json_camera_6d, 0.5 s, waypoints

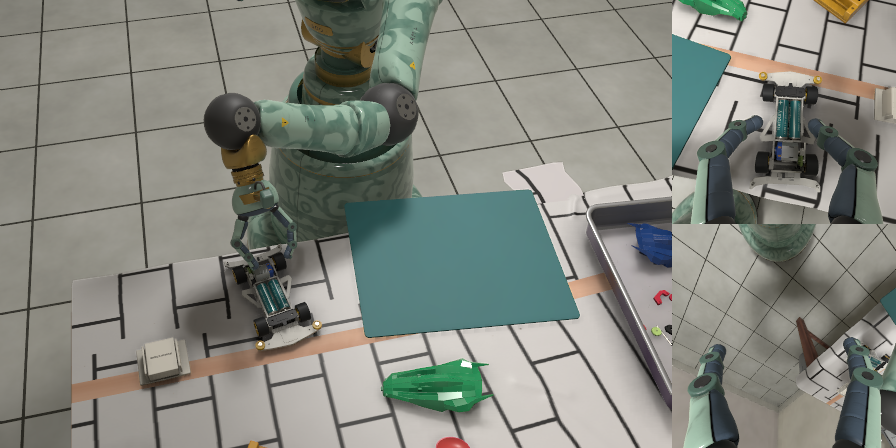R -168 -325 947, -2 63 77, 81 46 -36, 83, tips 0 -50 96, 0 49 97. L -80 41 877, 25 94 22, -91 30 -27, 33, tips 0 23 96, 0 -21 97. Camera 1534, 2 -64 -77
{"right": {"position": [-0.168, -0.325, 0.947], "rotation": [0.585, -0.621, 0.521, 0.811, 0.462, -0.360], "gripper": 0.083, "thumb": [0.000, -0.050, 0.096], "index": [0.000, 0.049, 0.097]}, "left": {"position": [-0.080, 0.041, 0.877], "rotation": [0.318, 0.134, -0.939, -0.915, 0.304, -0.267], "gripper": 0.033, "thumb": [0.000, 0.023, 0.096], "index": [0.000, -0.021, 0.097]}}

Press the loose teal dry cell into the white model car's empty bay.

{"right": {"position": [-0.168, -0.325, 0.948], "rotation": [0.585, -0.623, 0.519, 0.811, 0.462, -0.360], "gripper": 0.083, "thumb": [0.000, -0.049, 0.096], "index": [0.000, 0.049, 0.097]}, "left": {"position": [-0.089, -0.001, 0.866], "rotation": [0.318, 0.135, -0.938, -0.914, 0.305, -0.267], "gripper": 0.039, "thumb": [0.000, 0.026, 0.096], "index": [0.000, -0.025, 0.097]}}
